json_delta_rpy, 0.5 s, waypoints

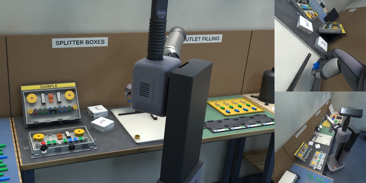R 368 -428 85, 1 0 -100, 77 64 1, 17, tips 12 18 105, 13 58 105, 6 37 56, -8 34 51. Base. Camera -512 1246 857, 42 -83 -36, -88 -47 6

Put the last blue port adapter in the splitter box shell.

{"arm": {"position": {"x": 18.5, "y": 131.2, "z": 9.5}, "rotation": {"roll": 0.1, "pitch": 0.5, "yaw": -20.6}, "grip": 0.03, "thumb": {"thumb_x": 1.0, "thumb_y": 14.1, "thumb_z": -3.0}, "index": {"index_x": 1.7, "index_y": -13.3, "index_z": -3.7}, "middle": {"middle_x": 0.0, "middle_y": 0.0, "middle_z": -2.4}, "ring": {"ring_x": 0.0, "ring_y": 0.0, "ring_z": -2.2}}, "base": {"forward": 0.0, "left": 0.1, "turn_left": 0.0}}
